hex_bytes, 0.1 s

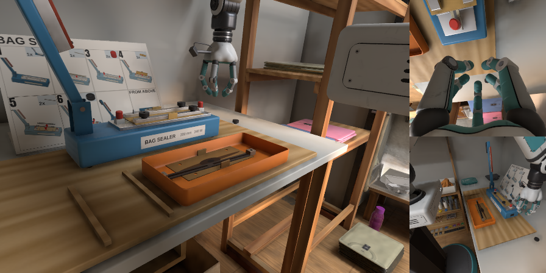R 51 130 815, 0 100 -1, 38 1 92, 36, tips 0 -26 146, 25 -8 147, 15 20 146, -15 21 146, -25 -8 146. Base. Camera 264, 2 33 94, 100 -6 0

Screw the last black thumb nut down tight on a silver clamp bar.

7799228227FB8006AEC59800800800800800800800800800800800800800800800800800800
